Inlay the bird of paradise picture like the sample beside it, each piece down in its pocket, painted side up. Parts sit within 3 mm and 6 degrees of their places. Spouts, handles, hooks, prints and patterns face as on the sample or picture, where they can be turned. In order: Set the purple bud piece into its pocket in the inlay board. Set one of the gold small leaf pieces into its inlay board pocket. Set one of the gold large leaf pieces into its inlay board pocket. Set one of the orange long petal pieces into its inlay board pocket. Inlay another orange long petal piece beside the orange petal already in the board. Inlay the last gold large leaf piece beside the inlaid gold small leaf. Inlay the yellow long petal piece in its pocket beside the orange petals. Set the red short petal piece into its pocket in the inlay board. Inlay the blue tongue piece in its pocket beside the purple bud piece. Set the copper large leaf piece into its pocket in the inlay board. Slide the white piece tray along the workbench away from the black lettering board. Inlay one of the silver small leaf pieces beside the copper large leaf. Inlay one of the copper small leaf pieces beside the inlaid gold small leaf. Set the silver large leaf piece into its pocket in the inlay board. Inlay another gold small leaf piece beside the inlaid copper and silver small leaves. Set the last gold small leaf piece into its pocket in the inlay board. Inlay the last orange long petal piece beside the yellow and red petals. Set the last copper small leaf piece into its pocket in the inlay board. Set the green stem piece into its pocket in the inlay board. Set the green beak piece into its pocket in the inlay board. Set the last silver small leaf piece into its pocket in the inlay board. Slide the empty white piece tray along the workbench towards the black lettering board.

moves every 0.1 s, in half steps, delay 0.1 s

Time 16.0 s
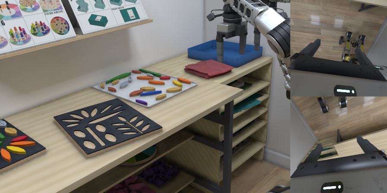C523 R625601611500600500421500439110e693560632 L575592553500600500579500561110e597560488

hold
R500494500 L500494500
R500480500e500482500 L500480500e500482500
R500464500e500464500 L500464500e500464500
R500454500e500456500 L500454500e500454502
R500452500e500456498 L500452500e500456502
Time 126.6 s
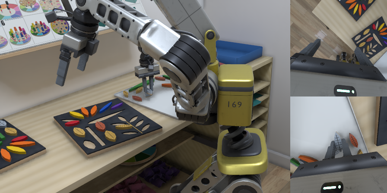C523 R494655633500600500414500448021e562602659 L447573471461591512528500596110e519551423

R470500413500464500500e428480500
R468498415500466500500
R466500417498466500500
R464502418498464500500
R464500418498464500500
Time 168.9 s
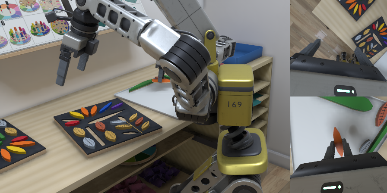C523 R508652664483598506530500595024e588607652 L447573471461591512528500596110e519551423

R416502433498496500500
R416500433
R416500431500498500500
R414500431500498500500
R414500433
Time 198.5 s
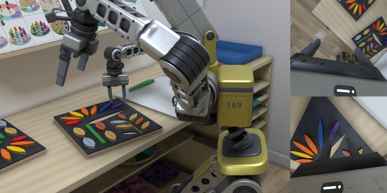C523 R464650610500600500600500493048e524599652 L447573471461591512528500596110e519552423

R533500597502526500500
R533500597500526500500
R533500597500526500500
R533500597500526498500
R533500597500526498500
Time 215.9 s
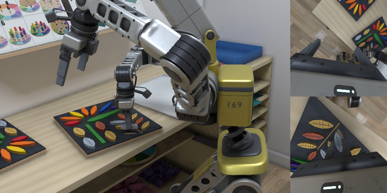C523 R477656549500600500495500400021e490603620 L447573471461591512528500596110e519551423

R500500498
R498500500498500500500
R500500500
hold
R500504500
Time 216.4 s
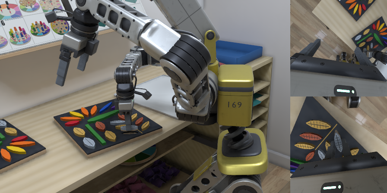C523 R477656549500600500496500400021e490603620 L447573471461591512528500596110e519551423

R500512500
R500518500
R500516500
R500512500500500502500
R500512500
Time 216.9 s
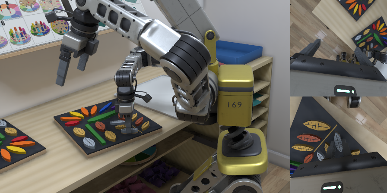C523 R477659549499600500496500400021e490605620 L447572471461591512528500596110e519551423

R500510500
hold
hold
R500500500
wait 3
R500500500500500500510
R500500500500500500508
hold
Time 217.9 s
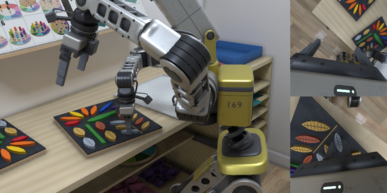C523 R477660549499600500496500400031e490606620 L447573471461591512528500596110e519551423

hold
R500494500
R500478500
R499464508500502500500
R497464525500506500500
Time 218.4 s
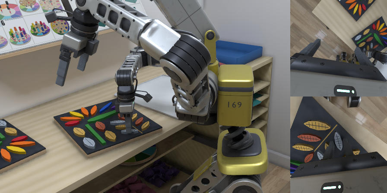C523 R477656550499600500495500400029e491603621 L447573471461591512528500596110e519551423

R495470545500510500471
R494476567500516500500
R494484587500520498500
R497492599500522498500
R502498604502524500500
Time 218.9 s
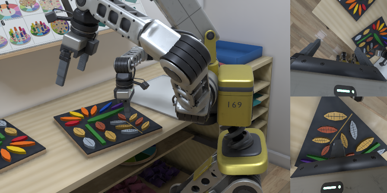C523 R475650569500600499480499402000e502601636 L447573471461591512528500596110e519551423

R510500606502526500500
R514500605500526500500
R520502604500528500500
R526502604502528500500
R532500601502528500500
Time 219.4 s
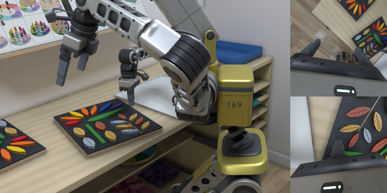C523 R480651601500600500453500412000e526602653 L447573471461591512528500596110e519551423

R540500598500528500500
R545500595500528500500
R551500591500528498500
R558500588502528498500
R564500585502528500500
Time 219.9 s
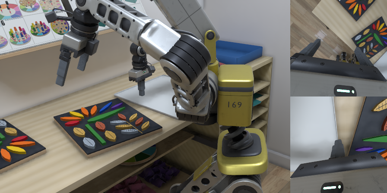C523 R494651626500600500431500427000e555603659 L447573471461591512528500596110e519551423

R570500581500526500500
R573502576500526500500
R577506572500526500500e602498476
R578512565502526500500e595504471
R575518556502522500500
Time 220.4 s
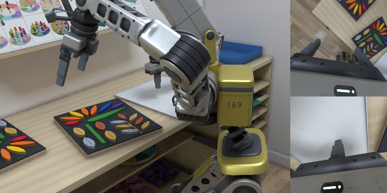C523 R515652646499600500416499446000e584602653 L447572471461591512528500596110e519551423

R566524545500518498500
R548532533500514498500
R531530521500510500500
R515516508
hold
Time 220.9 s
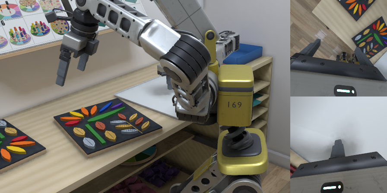C523 R524658652500600500411499454000e597601647 L447573471461591512528500596110e519551423

hold
hold
hold
R498500500
hold
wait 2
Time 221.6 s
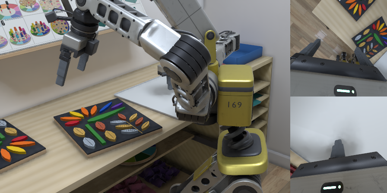C523 R524658652500600500411500454000e596601647 L447573471461591512528500596110e519551423

R500520500
R500538500
R500542500
R498536500
R491520507
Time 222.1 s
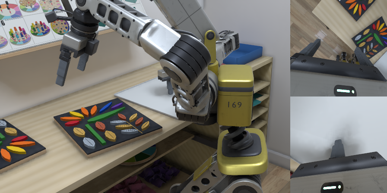C523 R524665652500600500411500454000e595600648 L447572471461591512528500596110e519551423

R482516518
R470516534
R463516543
R459516547
R459516547
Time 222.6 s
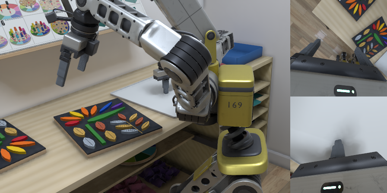C523 R516665659500600500411500454000e587601652 L447573471461591512528500596110e520551423

R459516545
R459516545
R459514547
R461514547
R461514545
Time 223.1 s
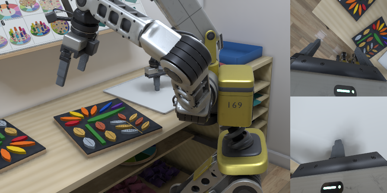C523 R505665672500600500411500454000e576602656 L447573471461591512528500596110e520551423

R459514545
R459514545
R461514545
R468514536
R477512527
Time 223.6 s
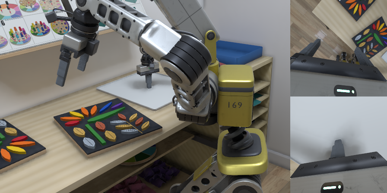C523 R496665681500600500411500454000e564604659 L447573471461591512528500596110e519551423

R488504516
R495490509
R498468504
R500452500
R500466498
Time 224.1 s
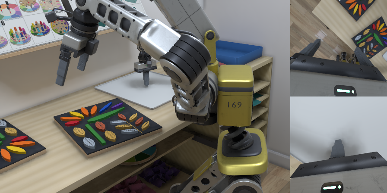C523 R494659683500600500411500454000e562603659 L447572471461591512528500596110e519551423

R500490500
hold
R500500500
R500496500
R500480500
R502460500
